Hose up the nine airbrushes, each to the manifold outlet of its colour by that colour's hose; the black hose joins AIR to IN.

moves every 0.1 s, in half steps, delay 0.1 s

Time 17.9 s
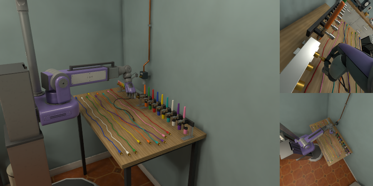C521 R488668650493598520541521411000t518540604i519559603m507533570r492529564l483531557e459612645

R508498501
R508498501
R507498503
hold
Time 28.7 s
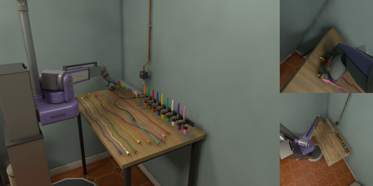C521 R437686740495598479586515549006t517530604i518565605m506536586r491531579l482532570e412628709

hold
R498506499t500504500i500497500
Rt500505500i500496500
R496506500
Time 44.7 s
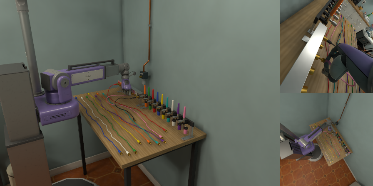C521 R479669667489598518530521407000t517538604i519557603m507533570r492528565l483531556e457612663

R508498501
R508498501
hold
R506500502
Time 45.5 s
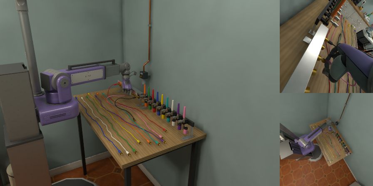C521 R480669668489598518530521407000t515538604i519557603m507533570r492528565l483531556e458612663

R493498495
R490500494
R488500491
R492498493
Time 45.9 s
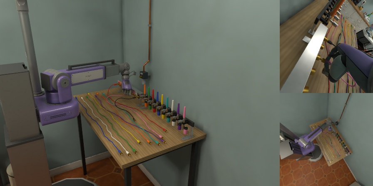C521 R479669667489598518530521407000t516538604i519557603m507533570r492528565l483531556e457612663

hold
hold
hold
hold
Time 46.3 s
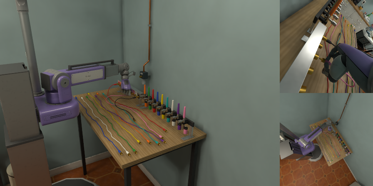C521 R478669667489598518530521407000t516538604i519557603m507533570r492528565l483531556e456612662

hold
R501498498
R504498500501498498500
R506498500
R506498500
R507498503
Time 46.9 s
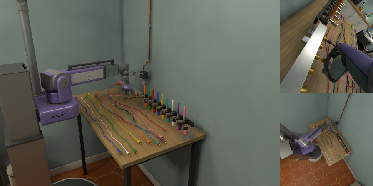C521 R479669667489598518531521407000t516538604i519557603m507533570r492528565l483531556e456612662

R507498503
R508498501
R508498501
hold
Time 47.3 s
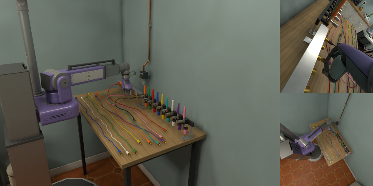C521 R480668668489598518531521407000t516538604i519557603m507533570r492528565l483531556e458612663

hold
hold
R509498504
R516500508
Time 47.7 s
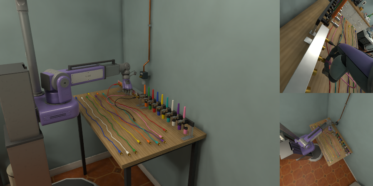C521 R481668668489598518531521407000t516538604i519557603m507533570r492528565l483531556e458612664

R521500512
R521500512
R522500515
R524502516
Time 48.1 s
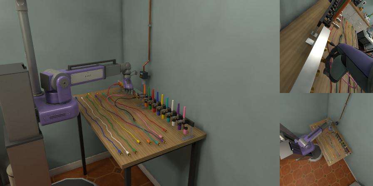C521 R482668669489598518531521407000t512539604i519557604m507533570r492528565l483531556e460612665

hold
hold
R513502511
hold
hold
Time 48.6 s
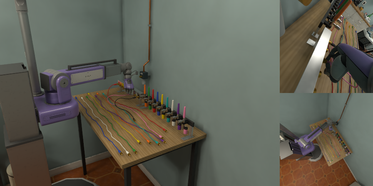C521 R484668670490598519531521407000t511539604i519557604m507533570r492528565l483531556e462612666

R506502507
R501502503
R496500499
R491500495
hold
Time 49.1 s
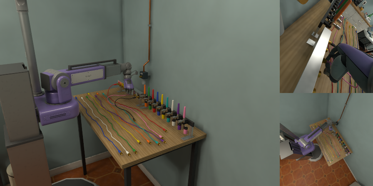C521 R483668669490598519531521407000t512539604i519557604m507533570r492528565l483531556e461612665

R495500496
hold
hold
Rt504514491i503487491r500500499
R497500497t499500500i500501500r500500501l499500500
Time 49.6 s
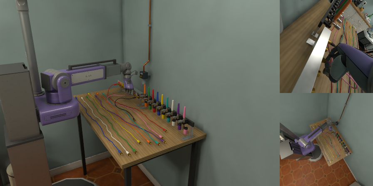C521 R483668669489598519531521407000t514538604i519557604m507533570r492528565l483531556e460611665

R499500497t500499500r499500500l500500499
Rr500500499l501500500
Rt501499499i500501500r500500499l501500500
R497500497t501499499
R496498494t500495501i499504501m500500501r500500501l500500501
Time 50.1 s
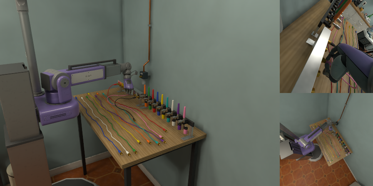C521 R483668669489598518531521407000t513537604i519559604m507533570r492528565l483531556e460612665

R492494493t501491500i498508501m500501508r500501506l500499505
R489476489t503492500m500500508l499501507
R485458490500496500500t503497499i499503500m500502511r500500506l499501510
R471446497500486500500t502501500m500502506r499502507l499501508
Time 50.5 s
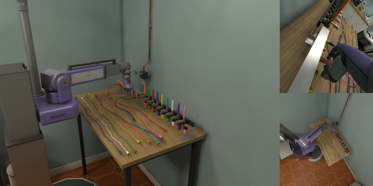C521 R482667668489598518531521407006t515529604i518566605m507533577r492529570l483530560e459610664

R452446514499474497500t501502500i500499500m499503505r499502505l500501504
R432460536497460497500i500499500m499501503r499502504l500501502
R423478556497448497500m500501503l500501502
R421494566499442497500
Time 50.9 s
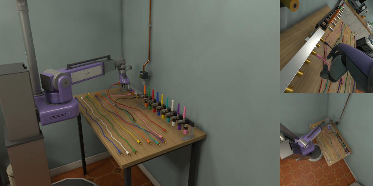C521 R472657671488598516547520414006t517530604i518566605m506535584r491531576l482532567e448602665

R424502565499440497500m500501502
R429508563499438497500l500500502
R434510560500438496500
R435512558501438496500
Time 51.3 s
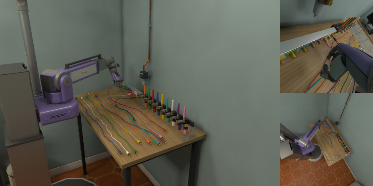C521 R457657684485599508579516441006t517530604i518566605m506536586r491531578l482532569e429603671

R434516560501438496500
R434518560501440496500
R433522562501438496500
R430528565503438497500
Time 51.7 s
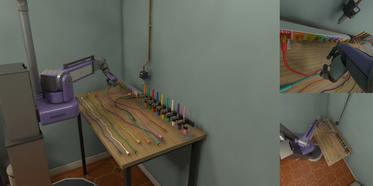C521 R443660696487599501597513479006t517530604i518566605m506536586r491531578l482532570e414606674

R427534566503440497500
R431546561505448498500
R442558551504456500500
R462556531502472501500
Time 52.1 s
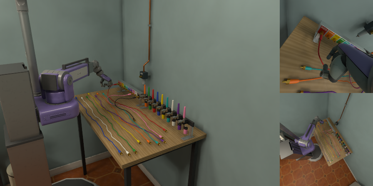C521 R428668709490599496597511521006t517530604i518566605m506536586r491531578l482532570e402613677

R480546514502486501500
R493528502
hold
hold
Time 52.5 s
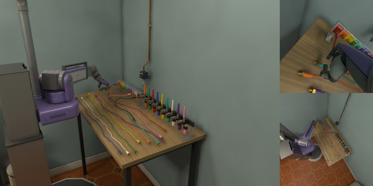C521 R423677714491599496594510534006t517530604i518566605m506536586r491531578l482532570e398621678

hold
R498514499502482501500
R496528499502466501500
R497534497502472501500
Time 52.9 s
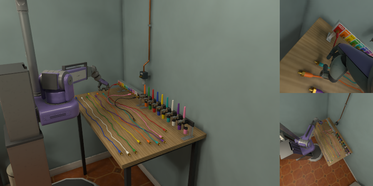C521 R422678714490599496592510537006t517530604i518566605m506536586r491531578l482532570e399622677

R499530497
R499524497
R498516499500500500500
R499510497
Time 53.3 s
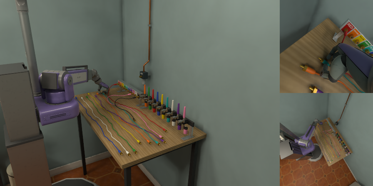C521 R422685713491599495587510549006t517530604i518566605m506536586r491531578l482532570e400627675

R499506497
hold
hold
R501504498t500502500i500499501
R498504499t500505500i500496500
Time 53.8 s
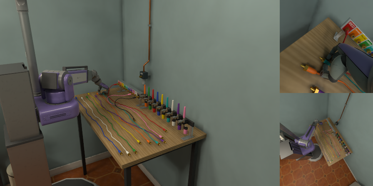C521 R422686714491600496587510549006t517530604i518565604m506536586r491531578l482532570e399628675

R498506499
R497506501i500496501
Rt500502500i500497501
R498504499i500497501
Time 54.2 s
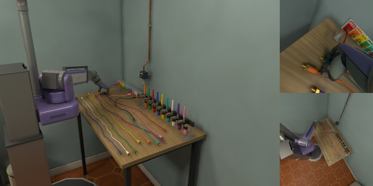C521 R422687714491600496587510549000t517534604i519561603m506536586r491531578l482532570e399628675

R498504499t501503498i501496499
Rt502514491i503487492m500499497r500499496l501500498
Rt504524483i505480484m500498496l502499496
Rt504526482i505478483m500498496r501499496
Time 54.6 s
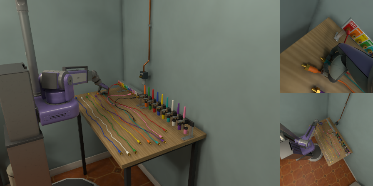C521 R421687714491599496587510549000t517536603i519557602m506536586r491531578l482532569e399629675

Rm500498496r500499496l502500496
Rm500498496r500499496l501500496
Ri505479483m500499496r500499496
Rt505525481m500499496r500499496l501499496
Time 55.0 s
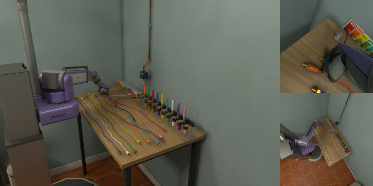C521 R421687714491599495587510549000t517537603i520556602m506533580r492530573l483531564e399629675

Ri505478482m500499496r500499496l501500496
Rm500499496r500499496
Rm500499496r500499496l500500498
hold
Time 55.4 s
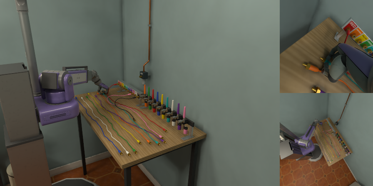C521 R421687714491599495587510549000t517537604i520557602m507532575r492528569l484531559e399629675

R501494498t504525480m500500497r500500497l500500499
R503474499
R507444498500504500500
R511412498499516502500i505478480m500501498r500501498
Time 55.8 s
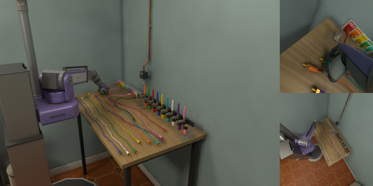C521 R421685714491599495587510549000t516538604i519556603m507532572r492528566l483531557e399627675

R518396492499532502500
R527396485499548504500
R533404476499558504500
R535418471499562504500
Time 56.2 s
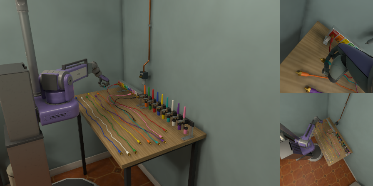C521 R425666713488599497595512530000t516538604i520557603m507533570r492529565l483531557e401611677

R539428466499566504500
R542440463500566504500
R546454458500564504500
R553472452500564504500
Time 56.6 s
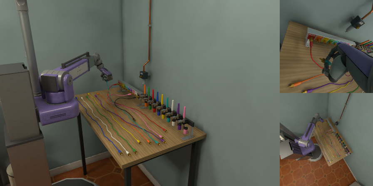C521 R432652707485599503598515487000t516538604i520557603m507533570r492529565l483531557e406599681

R558490449499564502500
R557514451501564503500
R556534455501564503500
R557550458501564503500
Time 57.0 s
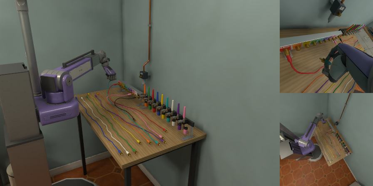C521 R443649698486598511583518447000t516538604i520557603m507533570r492529565l483531557e418596680

R557560464501562503500
R559568469501558503500
R557564481502546501500
R549548495502528501500
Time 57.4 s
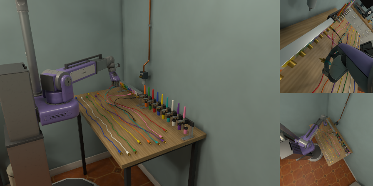C521 R455661692490598518552521417000t516538604i520557603m507533570r492529565l483531557e432606681

R535528505500512500500
R518512503
hold
R499498497
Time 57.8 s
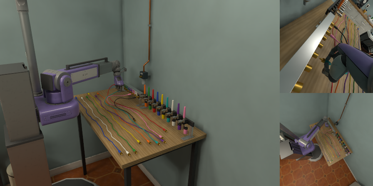C521 R463669692492598520540521411000t516538604i520557603m507533570r492529565l483531557e441612683

hold
hold
R503496499500504500500
R506496500500508500500
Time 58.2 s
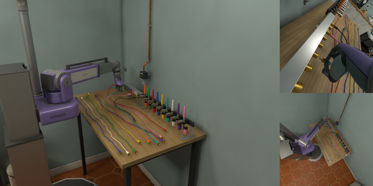C521 R463669692492598519540521411000t516538604i520557603m507533570r492529565l483531557e441612683

R507496503
R507498503
R508498501
R508498501
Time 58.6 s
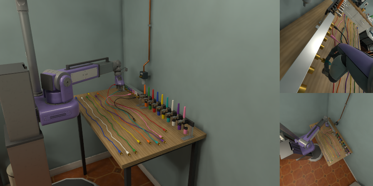C521 R464668693493598520537521410000t516538604i520557603m507533570r492529565l483531557e442612684

R508498501
R507498503
R506498502502500501500
hold
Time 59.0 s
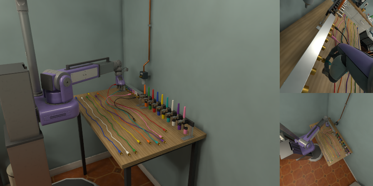C521 R466668694493598520537521410000t516538604i520557603m507533570r492529565l483531557e444612685

hold
R509498505500500500500
R515500510
R518500514
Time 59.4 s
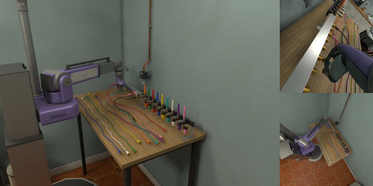C521 R466668694492598520537522409000t515538604i520557603m507533570r492529565l483531557e444612685

R520500514
R522500515
R521500517
R516500515
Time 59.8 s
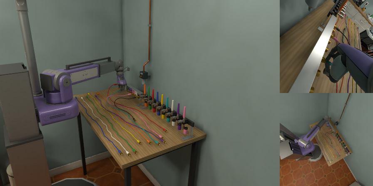C521 R468668695493598520536521409000t513539603i519557603m507533570r492529565l483531557e447612687

hold
hold
R508500507
R501500503
R496500499
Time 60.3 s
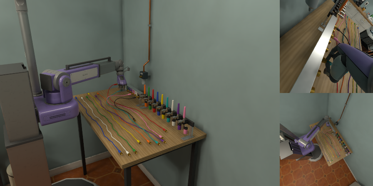C521 R468668696493598521536522409000t512539603i519558603m507533570r492529565l483531557e447612687

R493500495
R493498495
hold
hold
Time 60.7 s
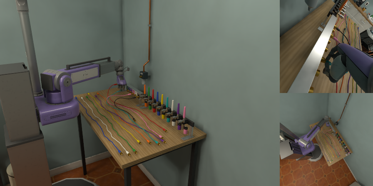C521 R468668695493598520537522410000t514539604i520557603m507533570r492529565l483531557e446612686

Rt503514491i502487491
R499498497t499500500i499500500r500501500
Rt500499500i500501500r500500501
R498500499r500499500
Rt501499499i501500500r500500499
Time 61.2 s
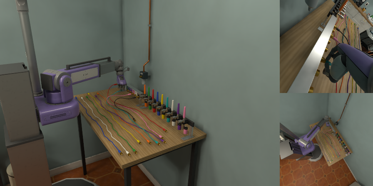C521 R468668695492598520537522410000t514537605i519559604m507533570r492529566l483531557e446611687

R497500497i500501500r500500499
R495498496t500495500i499504501m500500501r500501500
R492494493t501491500i499507502m500501508r500500504l500499505
R488476487500498500500t502493500i498507501m500502509r500499506l499500509
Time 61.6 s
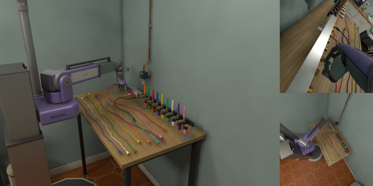C521 R467668695492598520537522410000t515534604i519562604m507533571r492529566l483531557e445612686

R482456485500494500500t503497500i499503501m500502509r499502508l499500506
R463442490498478499500i499500500m500502508r499502506l500501504
R444442500498462499500t501501500m500501503r499502505l500502505
R428462513496448499500m500501503r500501504l500502506
